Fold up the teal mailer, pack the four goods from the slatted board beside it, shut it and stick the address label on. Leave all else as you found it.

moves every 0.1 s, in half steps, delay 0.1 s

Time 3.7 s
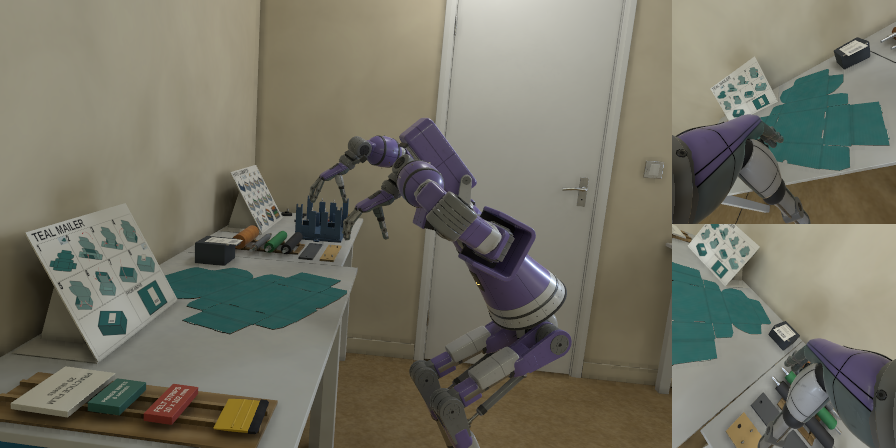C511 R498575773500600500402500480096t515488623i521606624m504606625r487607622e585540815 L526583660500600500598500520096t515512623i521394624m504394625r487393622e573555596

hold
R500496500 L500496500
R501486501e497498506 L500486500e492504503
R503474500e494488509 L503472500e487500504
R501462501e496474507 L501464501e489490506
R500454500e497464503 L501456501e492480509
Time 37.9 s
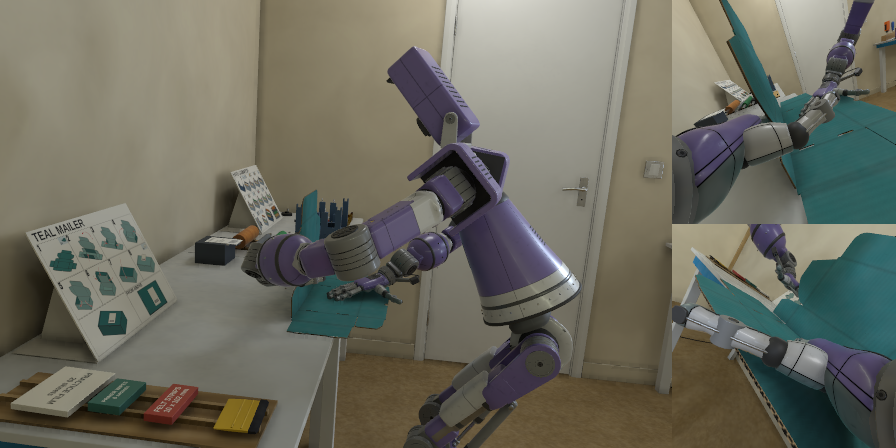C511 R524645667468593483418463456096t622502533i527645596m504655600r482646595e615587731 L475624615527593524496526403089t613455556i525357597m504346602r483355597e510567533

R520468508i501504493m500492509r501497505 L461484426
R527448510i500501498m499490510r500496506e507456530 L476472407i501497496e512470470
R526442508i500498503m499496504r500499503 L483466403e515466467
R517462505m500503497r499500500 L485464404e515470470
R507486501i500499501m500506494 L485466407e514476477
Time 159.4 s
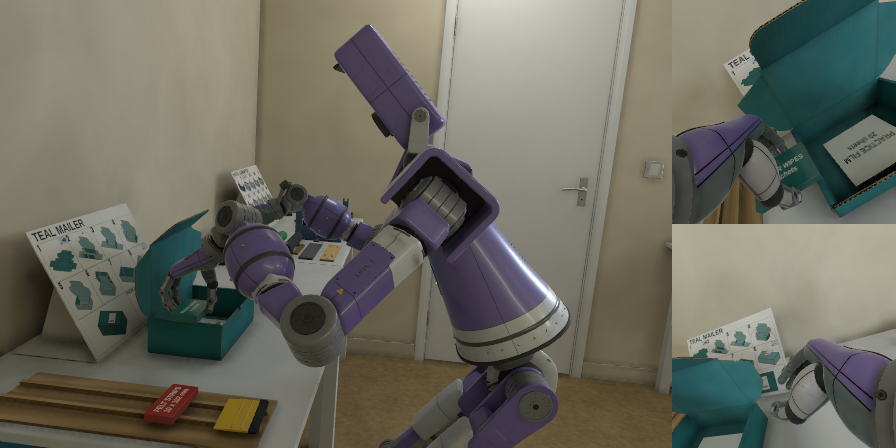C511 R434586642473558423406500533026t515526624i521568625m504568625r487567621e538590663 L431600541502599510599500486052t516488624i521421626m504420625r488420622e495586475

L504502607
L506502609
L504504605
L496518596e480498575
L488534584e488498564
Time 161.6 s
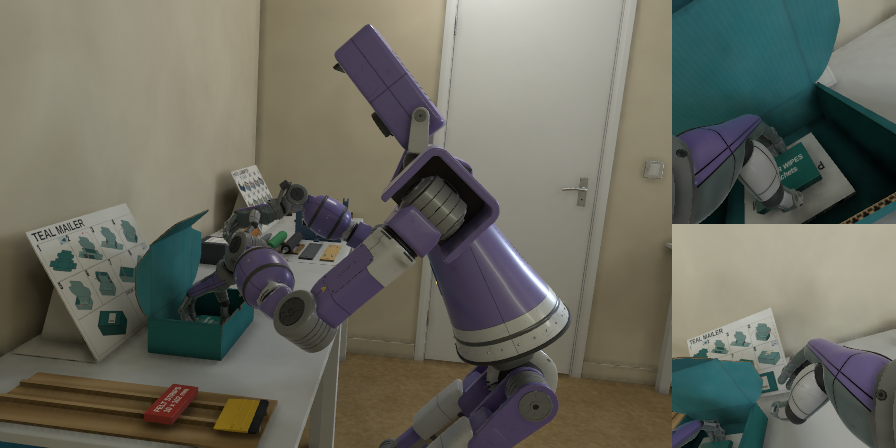C511 R434586642473557423406500533026t515526624i521568625m504568625r487567621e539590663 L430624580501599510599500487057t515491624i520419626m504418625r487419622e491595508

Lm500492500r500491500
hold
Lt500501500
L500494500
L500484500
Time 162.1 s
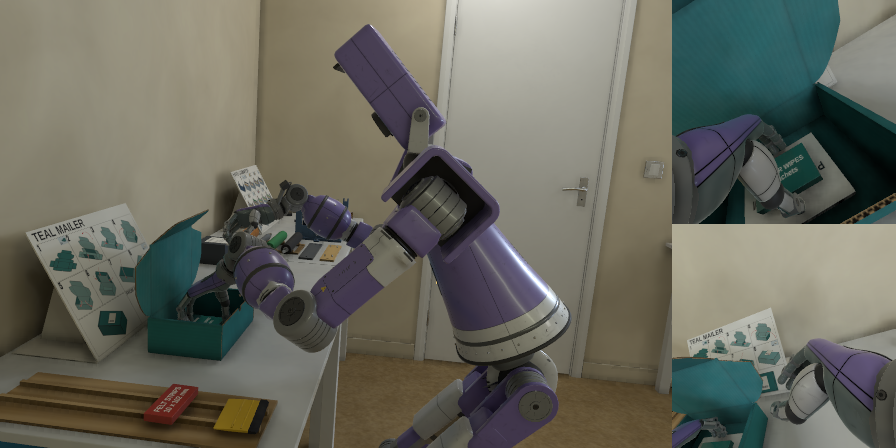C511 R434586642473557423406500533026t515526624i521568625m504568625r487567621e539590663 L430624580501599510599500487073t515498624i521410626m504410625r487409621e491594508

L503458497
L507428490e479476490
L510414473
L511414455
L509436431
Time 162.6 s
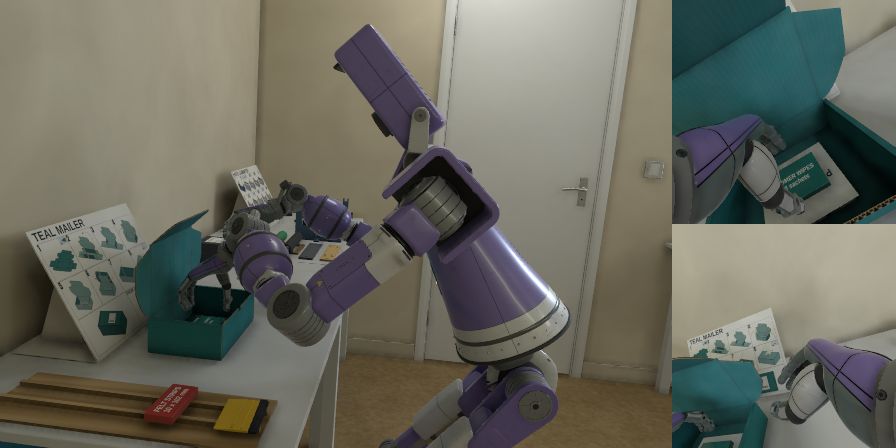C511 R434586643473557423406500533026t515526624i521568625m504568625r487567621e539590663 L431611577501599510599500487073t515497624i521410626m504409625r487409621e487590506

L503466411
L501490398
L499496395
L499496393e531488410
L499496393499502499500
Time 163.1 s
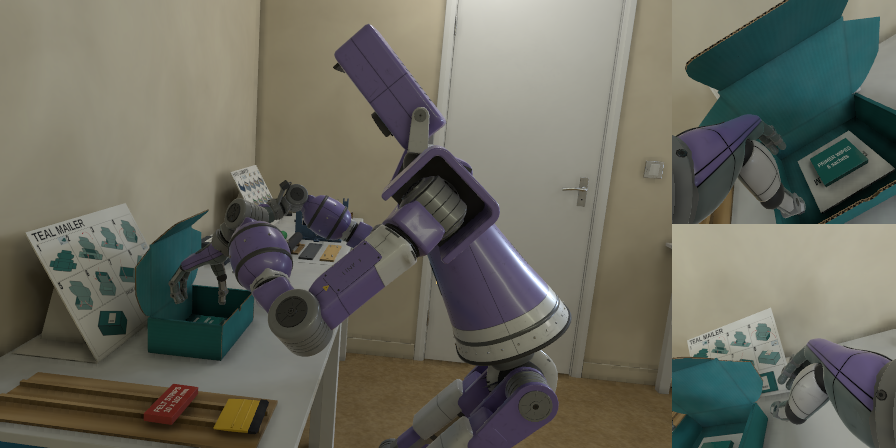C511 R434586642473557423406500533026t515526624i521568625m504568625r487567621e539590663 L431602554501599511599500487073t515497624i521410626m504409625r487409621e490589488

L500498394
L501504392
L506508394
L510514395
L513520395500502500500
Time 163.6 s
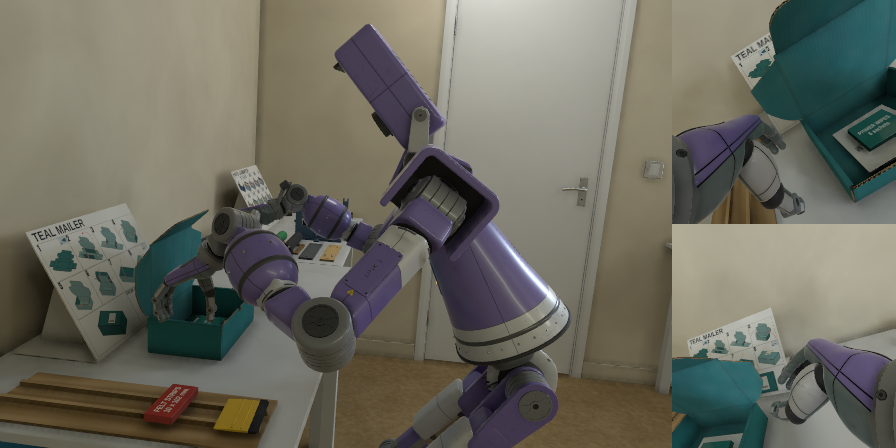C511 R434586642473557423406500533026t515526624i521568625m504568625r487567621e539590663 L431602526502599510599500486073t515497624i521410626m504409625r487409621e501584466

L516524398
L516528398
L516530398
L512534408
L505542418
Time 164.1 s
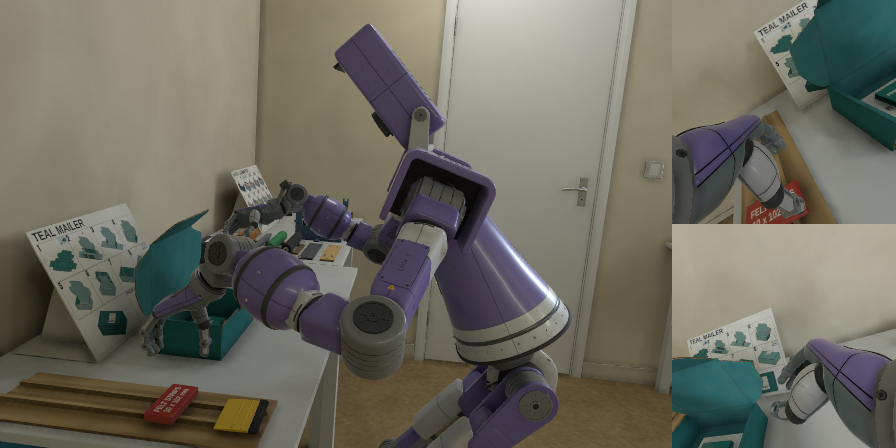C511 R434586642473557423406500533026t515526624i521568625m504568625r487567621e539590663 L435609499502599510599500484073t515497624i521410626m504409625r487409621e519576448

L501538442
L500522469
hold
hold
hold
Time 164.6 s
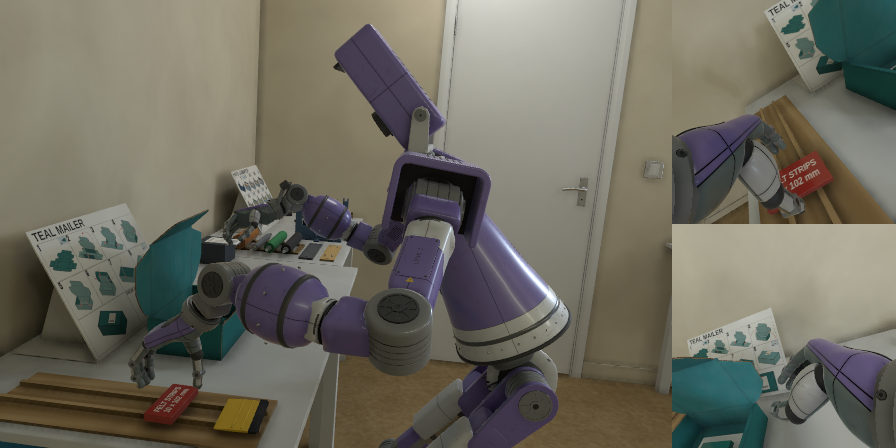C511 R434586642473557423406500533026t515526624i521568625m504568625r487567621e539590663 L435616486502599510599500485073t515497624i521410626m504409625r487409621e526572444

L501526504500502500500t500495500i500504500m500505500r500506500
L503552508
L503552508t500495500i501504500m500505500r500505500
L500534506t500495500i501504500m500505500r500505500
L500518503i500504500m500505500r500505500
